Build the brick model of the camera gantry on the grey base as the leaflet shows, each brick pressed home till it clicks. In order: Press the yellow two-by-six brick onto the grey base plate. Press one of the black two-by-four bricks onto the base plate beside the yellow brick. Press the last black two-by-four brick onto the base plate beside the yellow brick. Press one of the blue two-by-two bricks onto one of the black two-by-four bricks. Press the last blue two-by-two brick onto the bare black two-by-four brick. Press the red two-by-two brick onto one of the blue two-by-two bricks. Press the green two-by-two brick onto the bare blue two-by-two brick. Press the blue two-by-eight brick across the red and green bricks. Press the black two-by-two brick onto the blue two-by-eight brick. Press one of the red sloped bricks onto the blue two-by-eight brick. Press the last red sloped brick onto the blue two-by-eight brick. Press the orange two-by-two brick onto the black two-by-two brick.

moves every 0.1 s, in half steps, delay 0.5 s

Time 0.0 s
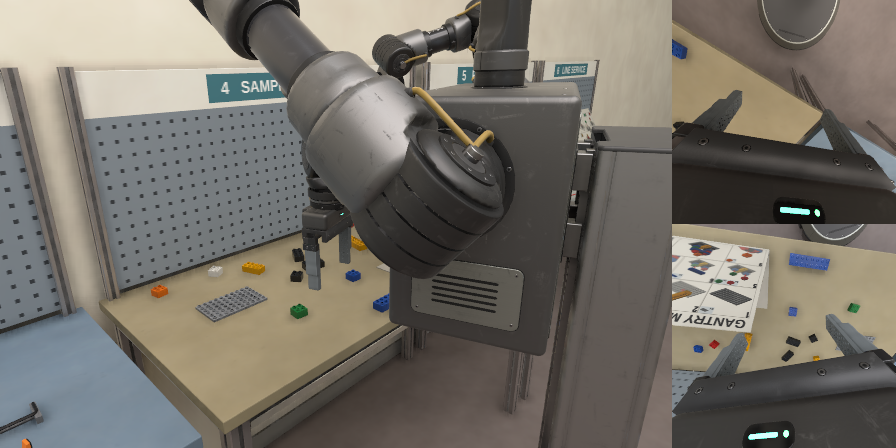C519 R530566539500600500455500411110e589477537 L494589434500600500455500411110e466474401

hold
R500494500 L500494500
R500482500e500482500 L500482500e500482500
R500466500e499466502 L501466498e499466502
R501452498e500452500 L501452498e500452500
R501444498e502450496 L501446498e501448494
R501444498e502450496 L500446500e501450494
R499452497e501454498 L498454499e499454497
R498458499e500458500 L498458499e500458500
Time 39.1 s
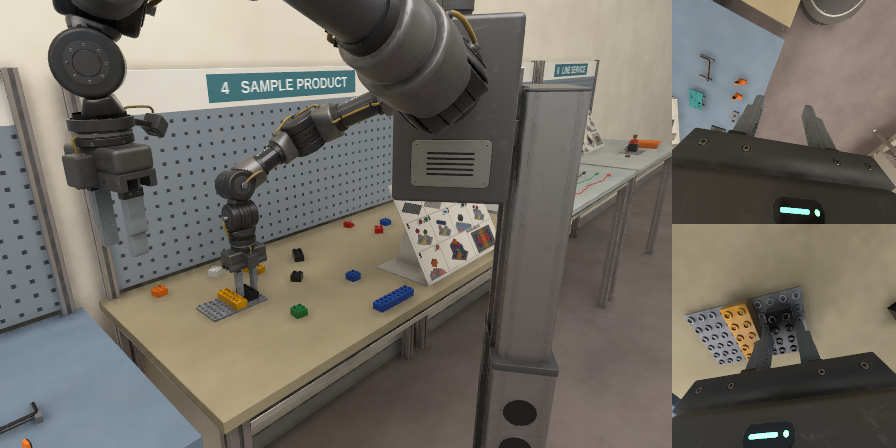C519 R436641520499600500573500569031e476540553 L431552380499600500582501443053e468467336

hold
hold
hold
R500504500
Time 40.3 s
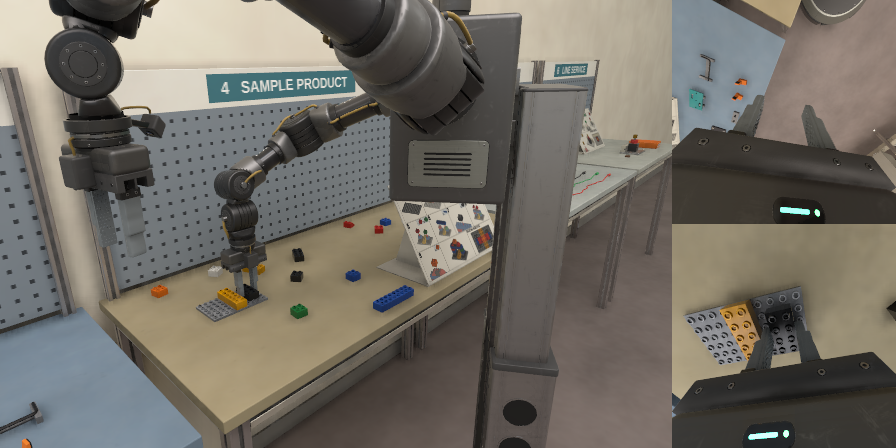C519 R436641520500600500573500569037e476540554 L430553381500600500582500443053e468467336

hold
hold
R500488500e496486505
R500474500
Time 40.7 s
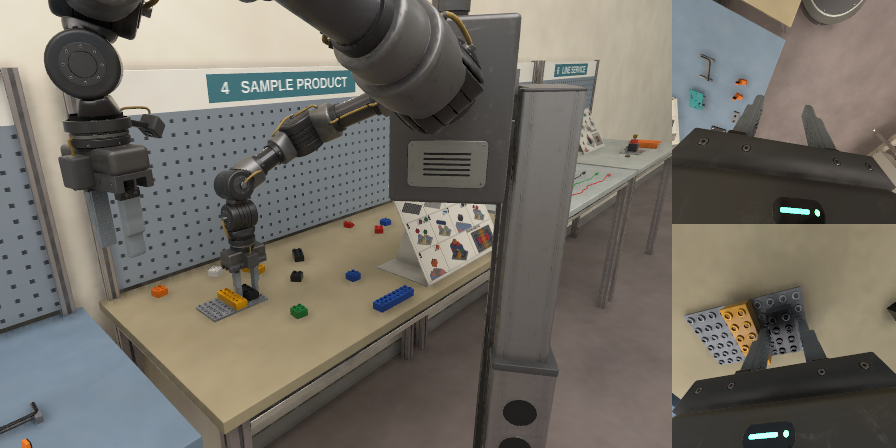C519 R436641520500600500573500569040e476540554 L429553381500600500582500443053e468467336

R501462506
R507460513500496500540
R517464539500486500540
R530474568500474500540
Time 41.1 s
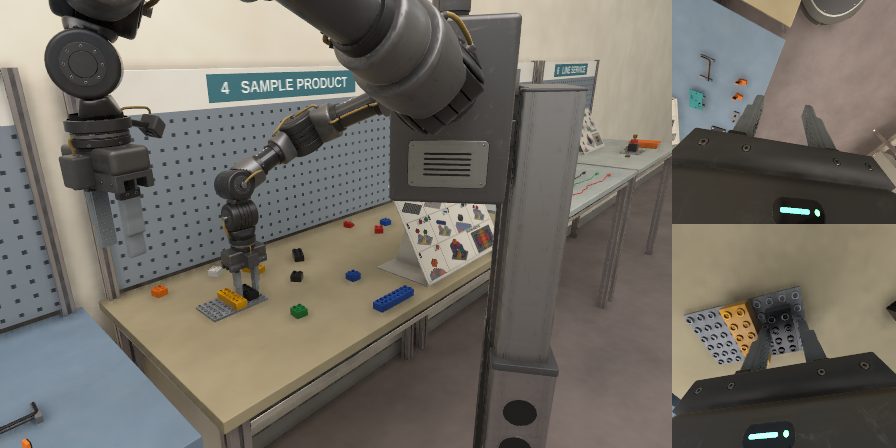C519 R436641520500600500573500569040e476540554 L429553381500600500582500443053e468467336

R541484592500460500540
R550492607498450499529
R551494616498446499500
R552494617498446499500
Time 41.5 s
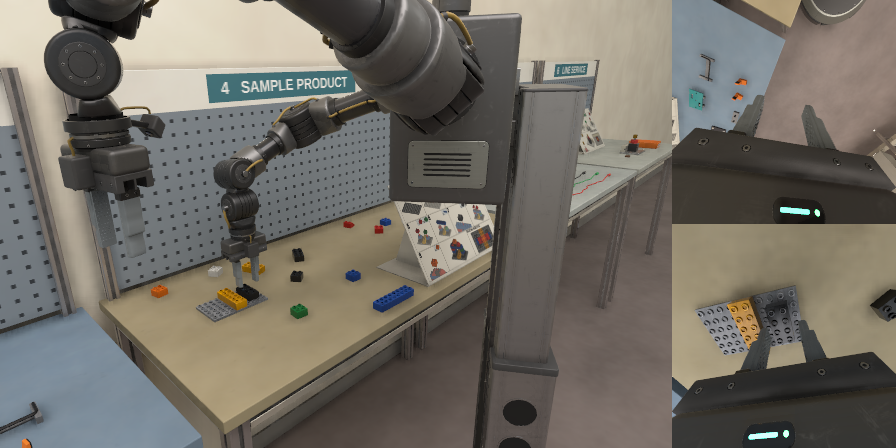C519 R437633522500600500571500570040e475535557 L429553381500600500582500443053e468467336

R550492613500446500500e557464579
R552494614500446500500
R552494614500446500500
R550496613500448500500
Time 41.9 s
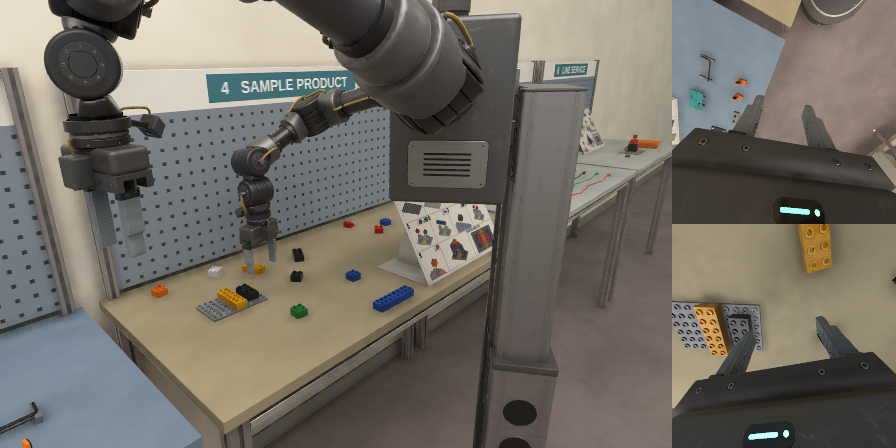C519 R445630541500600500547500588085e482530574 L429553381500600500582500443053e468467336

R543504602500454500500
R537512584500464500500
R524516553500480500500
R513516526501492498500
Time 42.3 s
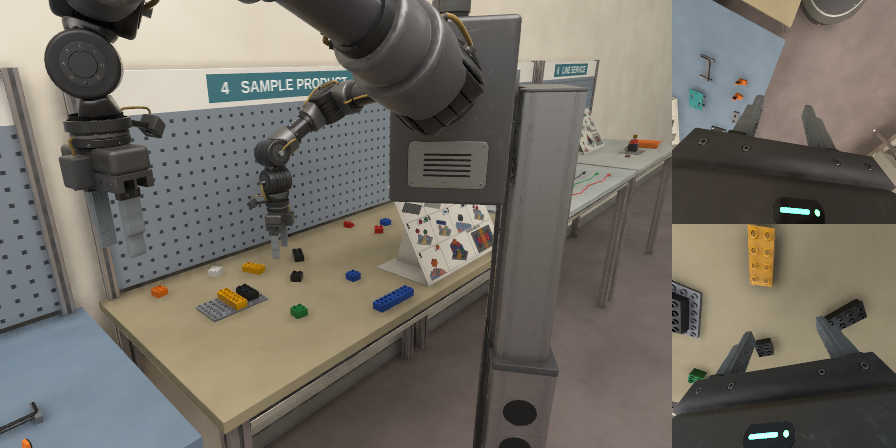C519 R456629565500600500510500599085e494523592 L429553381500600500582500443053e468467336

R504514508
R499508502
hold
hold
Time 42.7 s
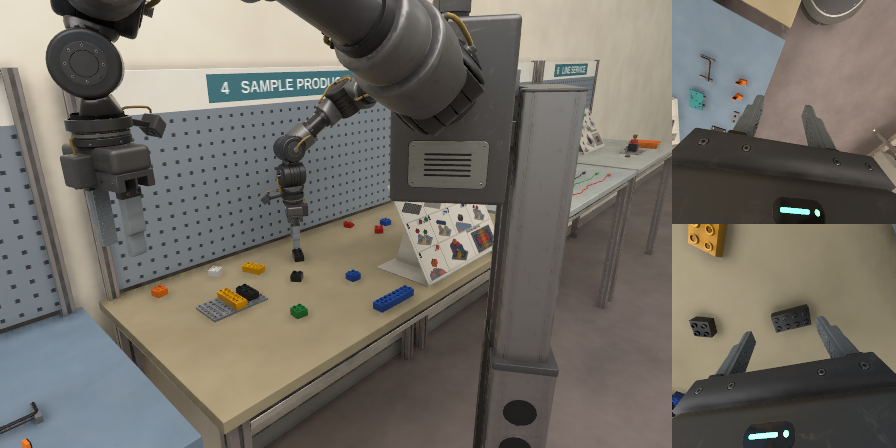C519 R464630585500600500480500598085e506520602 L430552381500600500582500443053e468467336

hold
R500514497
R498530496
R497540497
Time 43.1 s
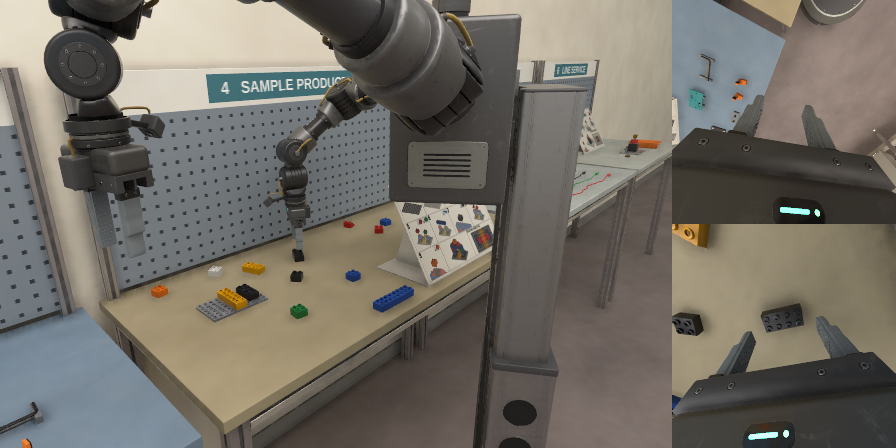C519 R465632587501600500479500598085e508521603 L429553381500600500582500443053e468467336

R497540500
R500530500
R500518500499500502460
R500508500499500502460
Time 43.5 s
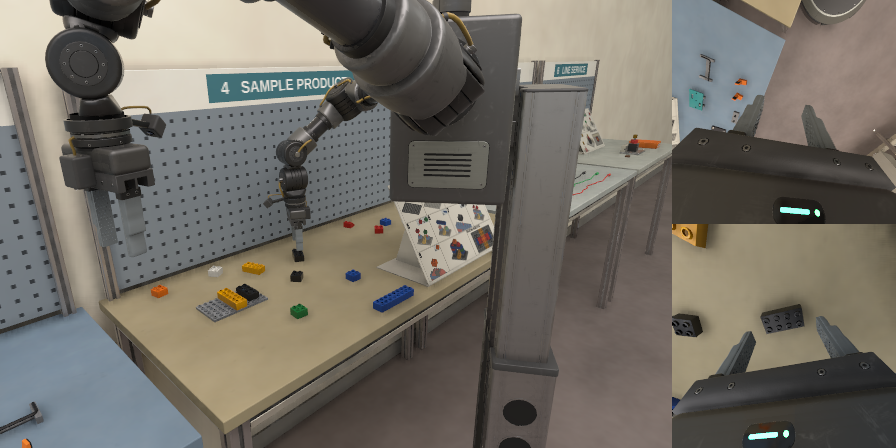C519 R465634586500600500479500598085e507522602 L430553381500600500582500443053e468467336

R501506498500500500460
R501502498502500501460
R500500500502500501460
R499500502500500500490
